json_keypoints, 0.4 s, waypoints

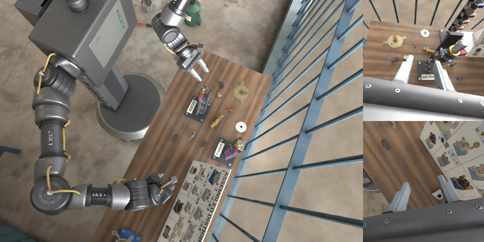R 543 -405 944, 13 33 -94, 93 -38 0, 58. L 495 70 1034, 69 -14 -71, -20 -98 0, 42. Base. Camera 610 -393 2016, -11 23 -97, 91 42 0
{"right": {"points": [527.1, -443.9, 1055.9, 506.5, -389.9, 943.7, 578.9, -419.2, 943.5]}, "left": {"points": [411.8, 86.6, 1119.5, 488.7, 40.0, 1034.3, 500.8, 100.7, 1034.5]}, "base": [0.0, 0.0, 0.000]}

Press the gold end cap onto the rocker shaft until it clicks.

{"right": {"points": [544.9, -489.2, 944.9, 506.4, -485.1, 824.8, 584.5, -487.9, 825.1]}, "left": {"points": [473.5, 195.1, 1032.3, 512.7, 132.1, 933.0, 546.7, 183.8, 932.9]}, "base": [-0.1, 0.0, 0.000]}
